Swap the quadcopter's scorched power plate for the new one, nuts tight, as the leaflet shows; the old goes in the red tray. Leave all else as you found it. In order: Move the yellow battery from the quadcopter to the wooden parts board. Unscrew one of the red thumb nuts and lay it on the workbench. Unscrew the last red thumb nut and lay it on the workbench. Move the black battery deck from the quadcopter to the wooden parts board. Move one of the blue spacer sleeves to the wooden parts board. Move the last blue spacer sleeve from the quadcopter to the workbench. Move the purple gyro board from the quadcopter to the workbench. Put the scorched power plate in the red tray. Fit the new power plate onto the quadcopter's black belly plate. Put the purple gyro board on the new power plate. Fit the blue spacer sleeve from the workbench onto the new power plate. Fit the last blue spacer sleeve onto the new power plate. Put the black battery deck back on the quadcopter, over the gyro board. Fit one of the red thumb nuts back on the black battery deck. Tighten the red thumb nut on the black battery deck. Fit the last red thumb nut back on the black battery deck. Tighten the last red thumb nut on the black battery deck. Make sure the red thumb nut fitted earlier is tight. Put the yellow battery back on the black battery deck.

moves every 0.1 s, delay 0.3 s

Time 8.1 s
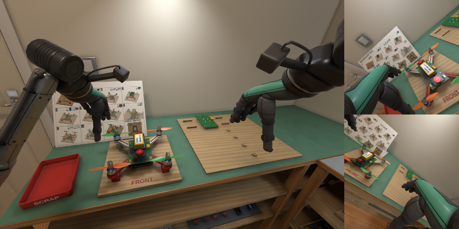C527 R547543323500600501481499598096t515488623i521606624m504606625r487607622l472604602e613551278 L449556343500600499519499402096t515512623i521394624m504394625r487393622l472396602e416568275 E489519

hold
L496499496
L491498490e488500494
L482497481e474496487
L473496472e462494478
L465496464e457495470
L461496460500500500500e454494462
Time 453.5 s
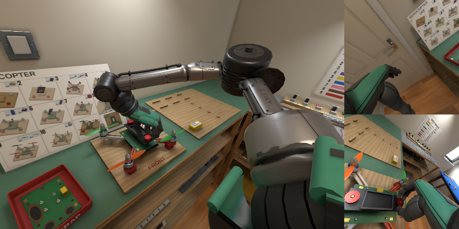C532 R487582349500600500594500535019t511530624i525562625m507566625r489543556l478542551e544516336 L384553243500600500570500429096t515512623i521394624m504394625r487393622l472396602e400547151 E454526

Ri499505500r501497504l501498505
Ri499501500r500499505l500499503
R500499500t501500500l500500502
R500498500r500501503l500500502
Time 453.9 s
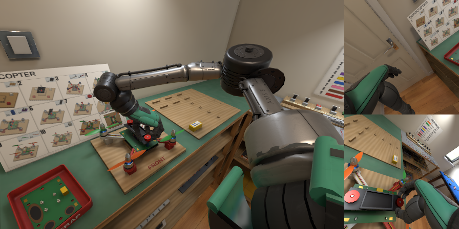C532 R487582349500600500593500536031t513524624i525571625m507570625r490541560l479539554e544516336 L384553243500600500570500429096t515512623i521394624m504394625r487393622l472396602e400547151 E454526

R500494500t501500500r500500502
R500488500r500500502l501500502
R504483504500496500500
R511480510500489500500r500500501l501500502
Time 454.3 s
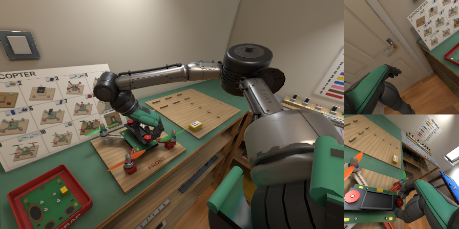C532 R487582349500600500593500536032t514524624i524571625m507570625r490541564l478539557e544516336 L384553243500600500570500429096t515512623i521394624m504394625r487393622l472396602e400547151 E454526

R519484516500482500500l500500501
R526492522500475500500
R529499526500471500500e548514493
R530501527500469500500e552520489
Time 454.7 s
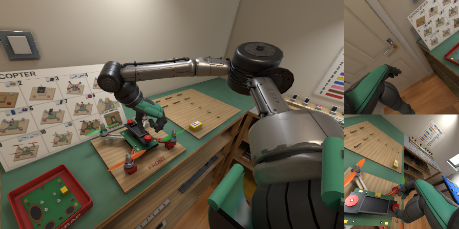C532 R490574352500600500589500545032t515523625i524570625m507570625r490540566l479539559e548514335 L384553243500600500570500429096t515512623i521394624m504394625r487393622l472396602e400547151 E454526

R530500526501469500500e553527485
R530501526501469500500e552537481
R530502527501469500500
R531504527500469500500
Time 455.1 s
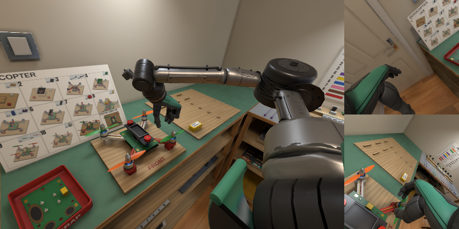C532 R502574362500600499563501578032t515523625i524570625m507570625r490540566l479539560e567520332 L384553243500600500571500429096t515512623i521394624m504394625r487393622l472396602e400547151 E454526

R531504527501469500500e538540470
R531506527501469501500
R532509527501470501500
R531513527501470501500
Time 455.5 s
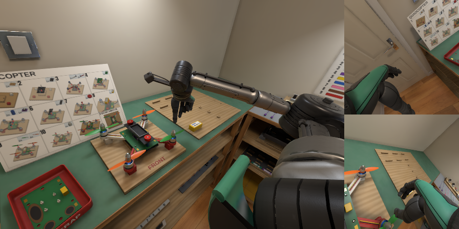C532 R514575373500600499522501598032t515523625i524571625m507570625r490540566l479539560e587537322 L384553243500600500570500429096t515512623i521394624m504394625r487393622l472396602e400547151 E454526

R531518527501469500500
R531521527500469500500e508514485
R529521526500471501500e503510492
R526520523501474501500
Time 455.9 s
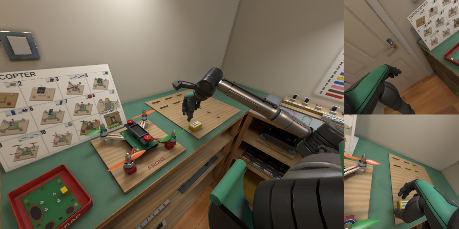C532 R527580385500600500477500597032t515523625i524571625m507570625r490540566l479539560e598549310 L384553243500600500570500429096t515512623i521394624m504394625r487393622l472396602e400547151 E454526

R520515518501480501500
R513510511500488501500
R507504506500493501500
R503502503500496500500
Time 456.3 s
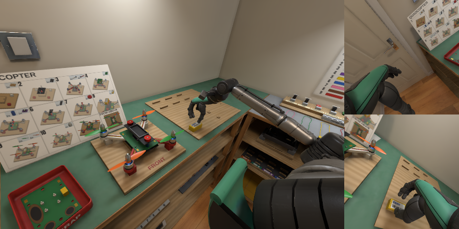C532 R539589395500600500440500580032t515523625i524571625m507570625r490540566l479539560e600553306 L384553243500600500571500429096t515512623i521394624m504394625r487393622l472396602e400547151 E454526

R502501502
R501501501500499500500
hold
hold
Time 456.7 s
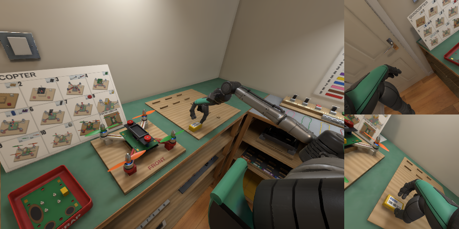C532 R541591397500600500433500574032t515523625i524570625m507570625r490540566l479539560e599552308 L384553243500600500571500429096t515512623i521394624m504394625r487393622l472396602e400547151 E454526

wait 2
R500505500501500499500t500495500i500505500m500505500
R499510501t500489500i500511500m500511500
R499516501t500489500i500511500m500511500
R499518500
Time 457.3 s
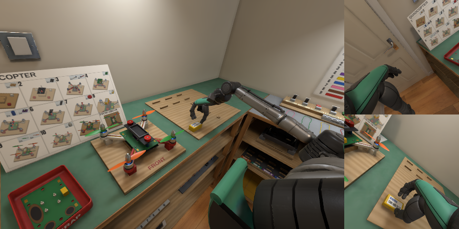C532 R542591398500600500432500574032t515523625i524571625m507570625r490540566l479539560e599552308 L384553243500600500571500429096t515512623i521394624m504394625r487393622l472396602e400547151 E454526

R500515499
R501509500e499505500
R501505500e500504499
R500502500
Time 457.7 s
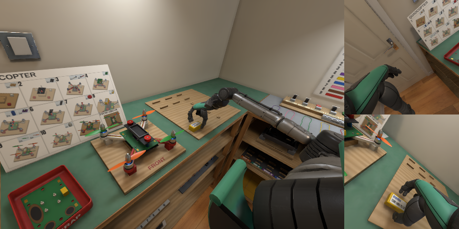C532 R541598398501600500432500574054t515512625i524582625m507582626r490540566l479539560e599552308 L384553243500600500571500429096t515512623i521394624m504394625r487393622l472396602e400547151 E454526

hold
hold
hold
hold
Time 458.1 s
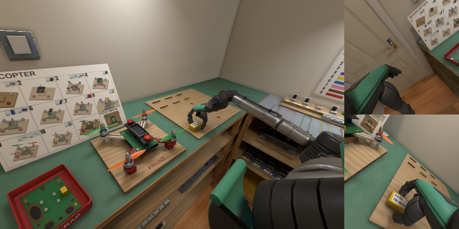C532 R542599398501600500432500574055t515512625i524582625m507582625r490540566l479539560e599553307 L384553243500600500570500429096t515512623i521394624m504394625r487393622l472396602e400547151 E454526

Rt500508500i500494500m500494500
Rt500513500i500489500m500488500
Rt500513500i500488500m500488500
Rt500507500i500492500
Rt501506499i499497500m500497499r500500499l500500499
Rt501516495i499494498m499493497r500500497l501500498
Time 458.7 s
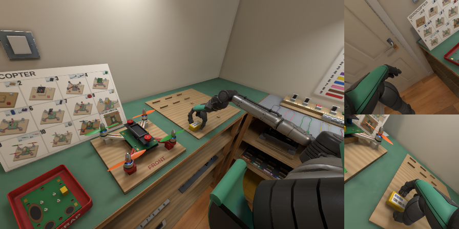C532 R541599398501600500432500574043t515518625i524577625m507576626r490540566l479539560e599553307 L384553243500600500570500429096t515512623i521394624m504394625r487393622l472396602e400547151 E454526

Rt502526491i499489497m499489495l501500497
Ri499488496m499488495r500500497
R500497500t502525491i499485496m500485495r500500497l501501497
R500493500r500500497
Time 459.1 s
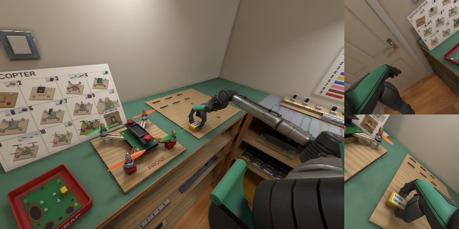C532 R541599398501600500432500574030t515525624i523571625m506570625r490540565l479539559e599553307 L384553243500600500570500429096t515512623i521394624m504394625r487393622l472396602e400547151 E454526

R500487500r500500497l500501498
R500483499i498487497m499486495r500501497l500500498
R500484499
R500491500t503526491r500501497l500501498
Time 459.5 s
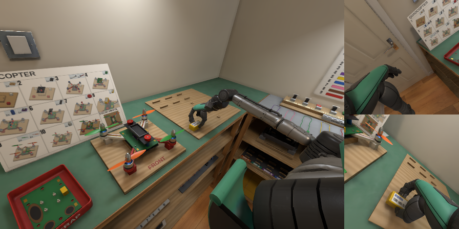C532 R542598398500600500432500574028t515526624i524570625m507570625r490540561l479540555e599552307 L384553242500600500570500429096t515512623i521394624m504394625r487393622l472396602e400547151 E454526

hold
hold
Rr500501499l500501499
R497497498500498500500
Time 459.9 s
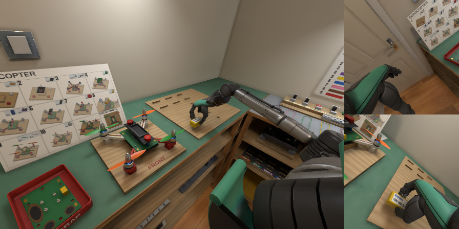C532 R542593398500600500432500574028t515526624i524570625m507570625r490541558l479540553e599552308 L384553243500600500570500429096t515512623i521394624m504394625r487393622l472396602e400547151 E454526

R492492495500494500500
R484485490500488500500
R475478485500482500500
R466472480500477501500
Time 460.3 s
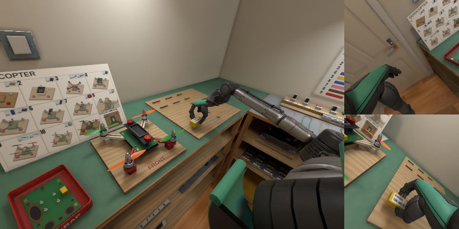C532 R541592397501600500431500572028t515526624i524570625m507570625r490542556l478542551e599552308 L384553243500600500570500429096t515512623i521394624m504394625r487393622l472396602e399547151 E454526

R460468477500473501500e489488516
R457470475500470500500e486485519
R456476474500468500500
R456485473499468500500
